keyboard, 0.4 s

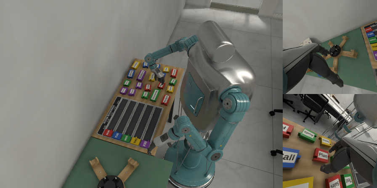R 123 1394 1373, 0 100 0, 68 0 -73, 37, tips 15 10 125, 15 82 126, 6 44 75. L 80 1129 616, 0 100 0, 96 0 29, 96, tips 15 12 123, 21 -106 124, 4 -106 125. Base. Camera 1450, -1 75 66, 100 2 0

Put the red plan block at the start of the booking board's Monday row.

R> d17 f8 s4 q20
